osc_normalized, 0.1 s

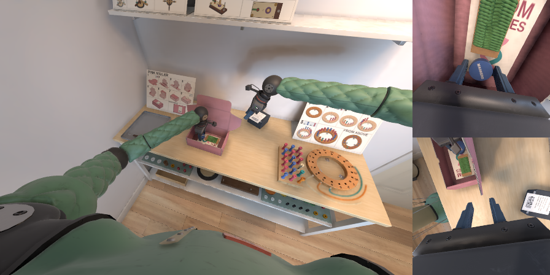R 780 -136 252, 7 33 -94, 97 -25 -2, 37. L 776 130 24, 0 0 -100, -97 24 0, 57. Head 8 50. Camera 142 9 800, 62 9 -78, 14 -99 0

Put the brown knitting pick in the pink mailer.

[0.000, 0.000, 0.000, 0.000, 0.000, 0.000, 0.33, -0.013, 0.005, 0.130, 0.000, 0.000, 0.000, -0.14, 0.000, 0.000]
